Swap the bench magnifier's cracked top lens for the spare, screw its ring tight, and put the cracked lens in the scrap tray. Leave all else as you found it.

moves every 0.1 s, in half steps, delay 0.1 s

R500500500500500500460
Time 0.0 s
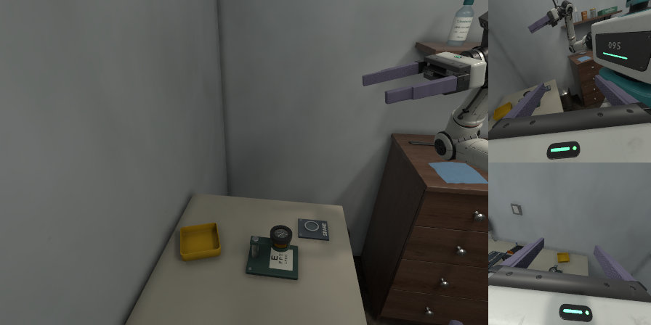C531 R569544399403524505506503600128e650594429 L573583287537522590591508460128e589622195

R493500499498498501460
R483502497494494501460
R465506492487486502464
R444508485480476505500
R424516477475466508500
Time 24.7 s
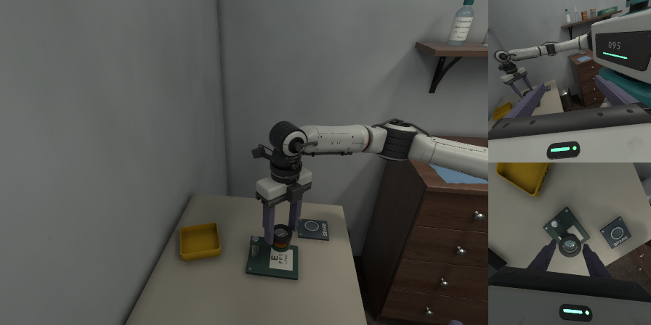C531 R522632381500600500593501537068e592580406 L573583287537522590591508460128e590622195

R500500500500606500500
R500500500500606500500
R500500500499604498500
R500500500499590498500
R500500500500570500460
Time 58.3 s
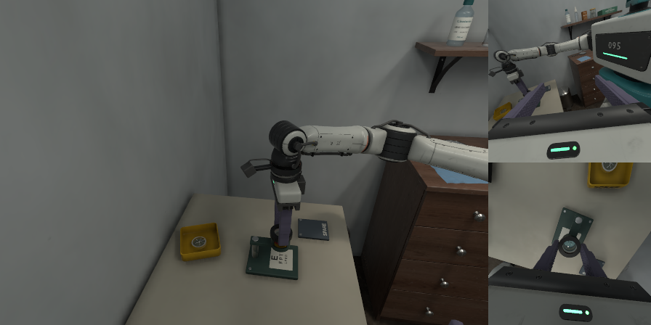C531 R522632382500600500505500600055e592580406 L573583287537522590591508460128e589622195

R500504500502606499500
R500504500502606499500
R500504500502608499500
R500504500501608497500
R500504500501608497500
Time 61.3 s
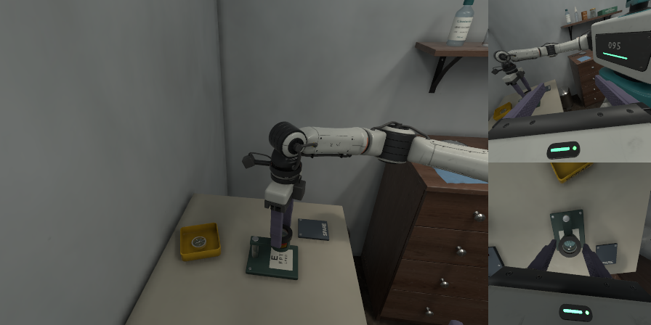C531 R522632382500600501524499597068e592581406 L573583287537522590591508460128e589622195

R500500500498392501500
R498500501498392501500
R498500501500394500500
R500500500500394500500
R500500500500392500500
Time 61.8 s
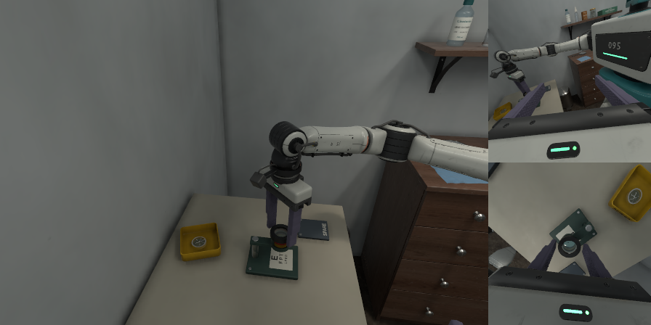C531 R522632382500600500430500572068e592580406 L573583287537522590591508460128e589622195

R500500500500392500500
R500500500500392500500
R500500500500394500500
R500500500500394500500
R500500500500392500500
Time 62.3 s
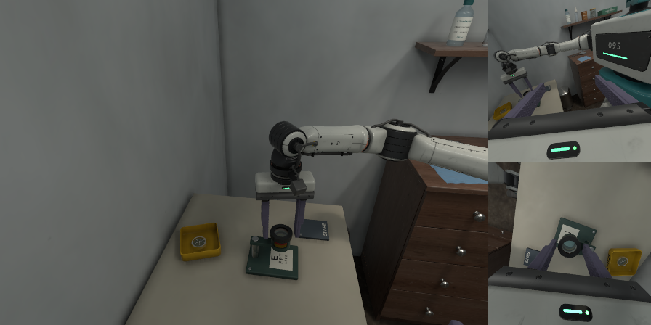C531 R522632382500600500401500488068e592579406 L573583287537522590591508460128e589622195

R500500500500392500500
R500500500500394500500
R500500500500394500500
R500500500500396500500
R500500500500410500500
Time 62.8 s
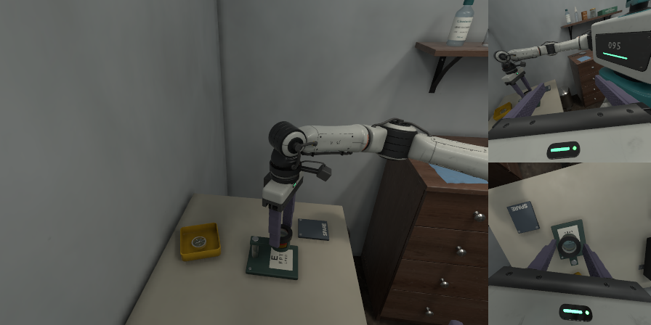C531 R522632382500600500467500406068e592579406 L573583287537522590591508460128e589622195

R500500500500430500460
R500500500500452500460
R500500500500470500460
R500500500500490500500
R500500500500506500460
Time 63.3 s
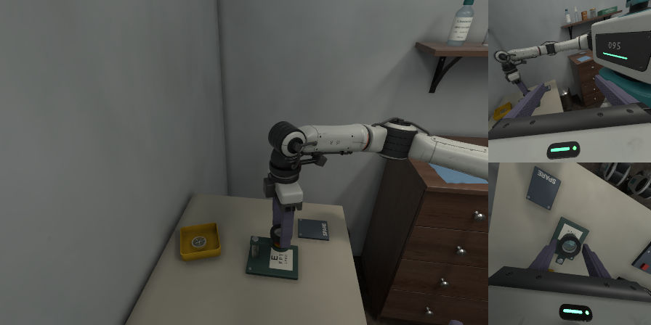C531 R522632382500600500517500401055e592578406 L573583287537522590591508460128e589622195

R500500500500524500490
R500500500500544500490
R500500500500570500490
R500500500500592500500
R500500500500600500500
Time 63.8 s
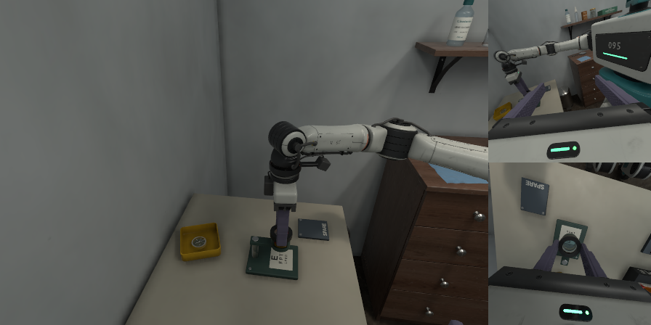C531 R522632382500600500483500401055e592579406 L573583287537522590591508460128e589622195

R500500500500602500500e501496502
R500500500500602500500
R500500500500602500500
R500500500500602500500
R499500498500602500500
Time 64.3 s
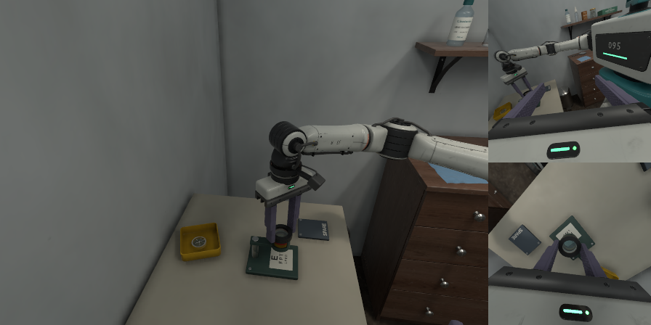C531 R522632382500600500406500466055e592579406 L573583287537522590591508460128e589622195

R499500498500604500500
R499500498500604500500
R499500498500602500500
R499500498500602500500
R499500498500602500500
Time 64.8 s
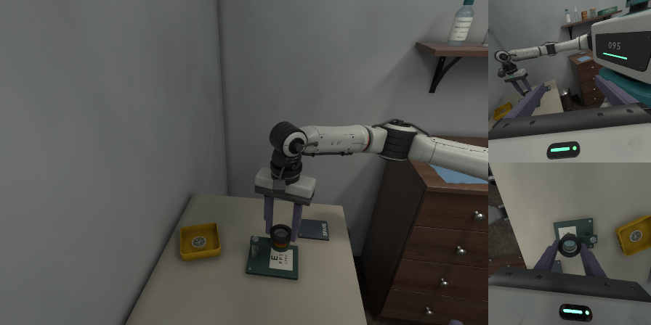C531 R522632382500600500419500559055e592580406 L573583287537522590591508460128e589622195

R499500498500602500500
R499500498500602500500
R497500499500602500500
R498500501500604500500
R498500501500604500500
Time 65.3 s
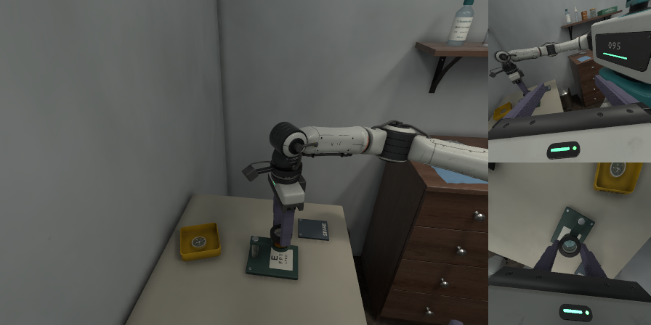C531 R522632382500600500503500600055e592581406 L573583287537522590591508460128e589622195

R498500501500602500500
R498500501500602500500
R498500501500604500500
R498500501500604500500
R498500501500602500500
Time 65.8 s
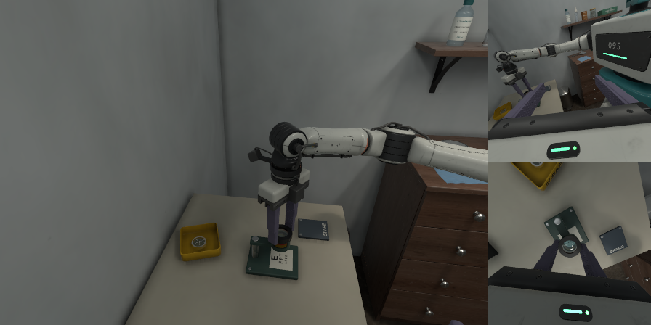C531 R522633382500600500585500553055e592582405 L573583287537522590591508460128e589622195

R498500501500602500500
R500500500500602500500
R500500500500604500500
R500500500500604500500
R500500500500598500500e497496499
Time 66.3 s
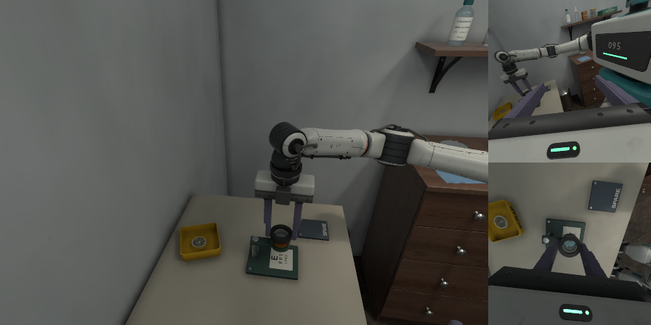C531 R522633382500600500595500469055e591583405 L573583287537522590591508460128e589622195

R500500500500578500500
R500500500500554500500
R500500500499528498500
hold
R500500500500502500500
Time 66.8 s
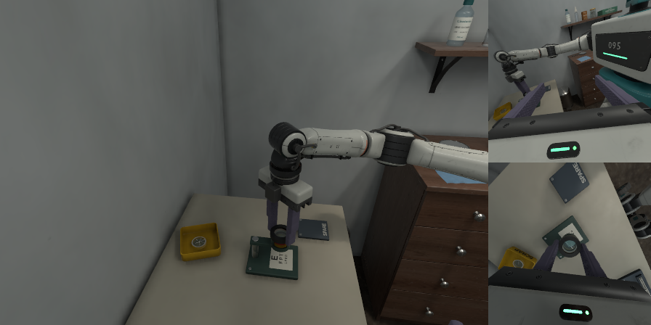C531 R522633382500600500559500419055e591583405 L573583287537522590591508460128e589622195

hold
hold
R500500500500496500514
R500500500500488500500
R500500500500474500500
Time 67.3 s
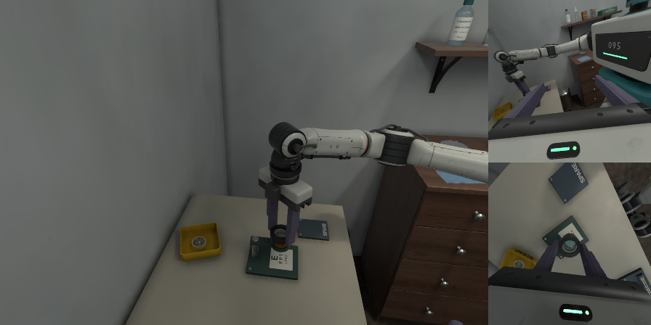C531 R522633382500600500559500419055e591583405 L573583287537522590591508460128e589622195

R500500500500458500500
R500500500500430500500
R500500500500406500500
R501500502500394500500
R501500502500392500500
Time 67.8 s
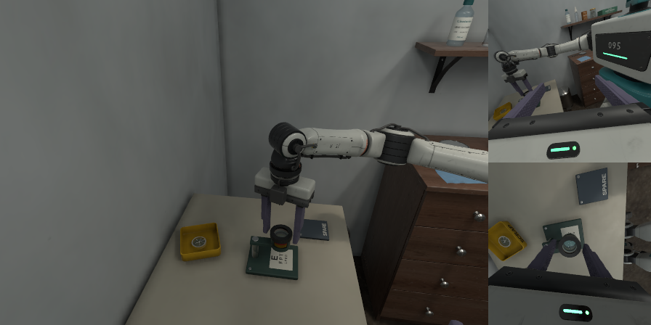C531 R522633382500600500595500470069e592582405 L573583287537522590591508460128e589622195

R500500500500394500500
R499500498500394500500
R500500500500392500500
R500500500500392500500
R500500500500392500500
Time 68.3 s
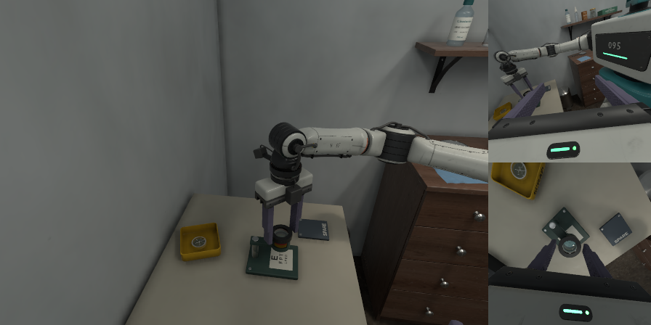C531 R522633382500600500575500566069e592581406 L573583287537522590591508460128e589622195

R500500500500392500500
R500500500500394500500
R500498500500394500500
R500498500500392500500
R500500500500392500500
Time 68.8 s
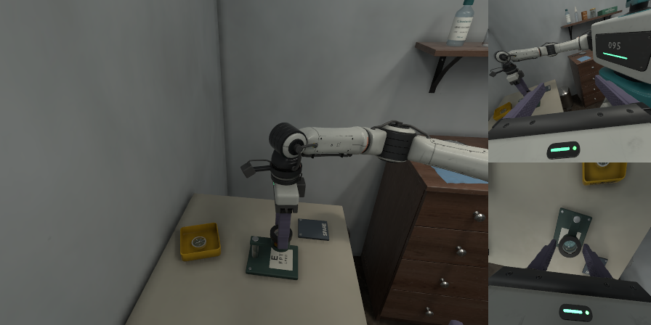C531 R522632382500600501484499599069e592580406 L573583287537522590591508460128e589622195

R500502500500394500500
R500500500500394500500
R500500500500392500500
R500500500500392500500
R500500500499392498500
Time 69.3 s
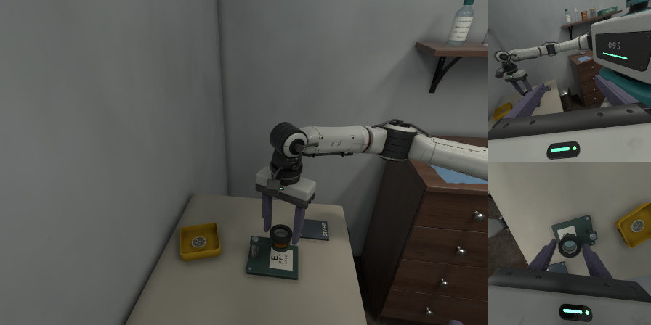C531 R522633382499600500407499538069e592579406 L573583287537522590591508460128e589622195

R498500501499394498500
R500500500500394500500
R500500500500392500500
R500500500500392500500
R500500500500392500500
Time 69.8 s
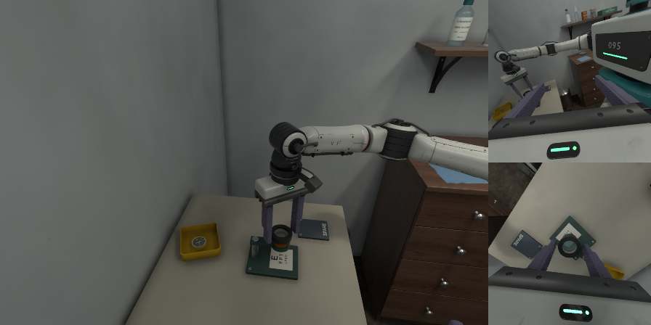C531 R522633382500600500419500441069e592579406 L573583287537522590591508460128e589622195

R500500500500394500500
R500500500500396500500
R500500500500410500500
R500500500500430500460
R500500500500452500460
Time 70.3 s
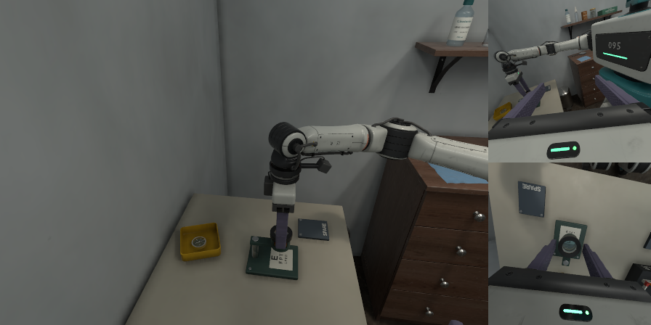C531 R522633382500600500499500400069e592578406 L573583287537522590591508460128e589622195

R500500500500472500460
hold
R500500500500506500460
R500500500500524500490
R500500500500544500490
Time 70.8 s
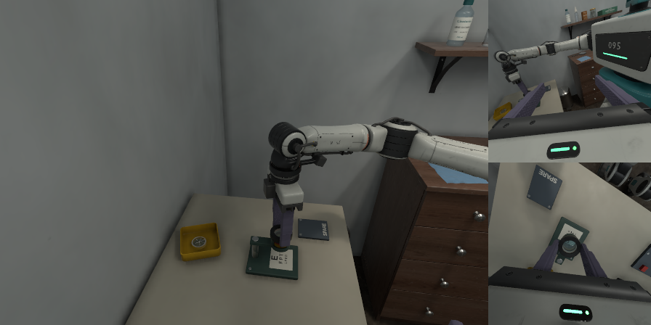C531 R522633382500600500512500401055e592578406 L573583287537522590591508460128e589622195

R500500500500570500490
R500500500500590500500
R500500500500600500500
R500500500500602500500
R500500500500602500500
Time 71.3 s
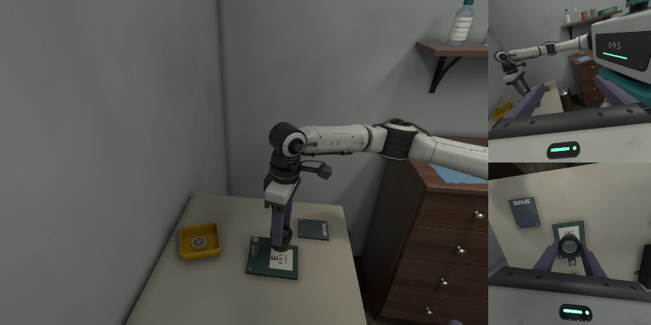C531 R522633382500600500440500420055e592579406 L573583287537522590591508460128e589622195

R500500500500604500500
R500500500500604500500
R500500500500602500500
R499500498500602500500
R499500498500602500500e500496500
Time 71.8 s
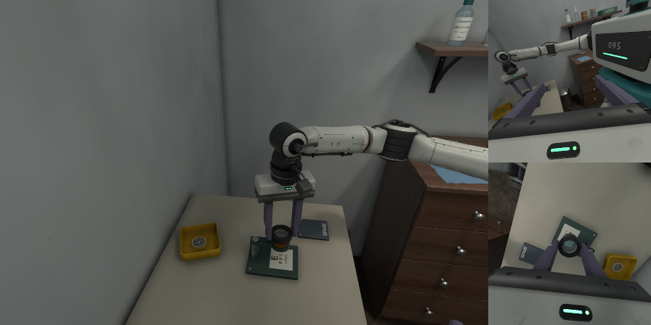C531 R522633382500600500400500495055e592580406 L573583287537522590591508460128e589622195

R499500498500602500500
R500500500500604500500
R500500500500604500500
R500500500500602500500
R499500498500602500500
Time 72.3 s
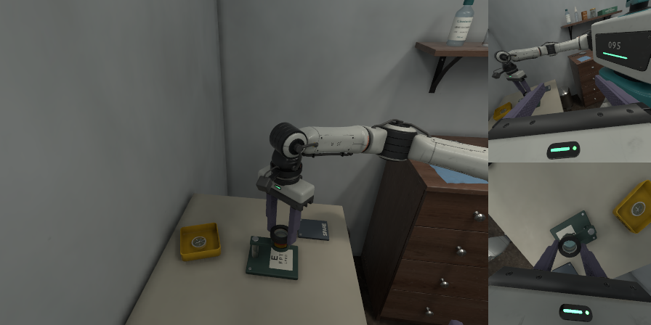C531 R522633382500600500440500580055e592580406 L573583287537522590591508460128e590622195

R499500498500602500500
R500500500500602500500
R498500501500604500500
R498500501500604500500
R498500501500602500500
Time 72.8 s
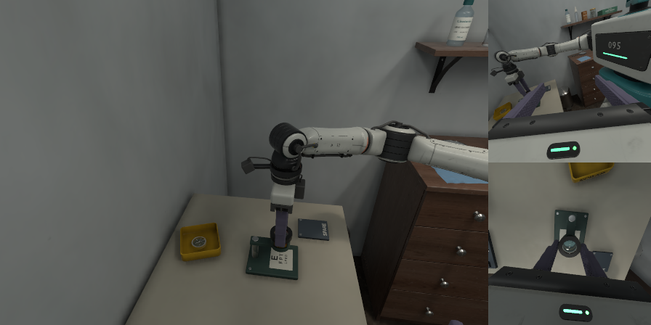C531 R522633382500600500541500591055e592581406 L573583287537522590591508460128e590622195

R500500500500602500500
R500500500500604500500
R500500500500604500500
R500500500500602500500
R500500500500602500500
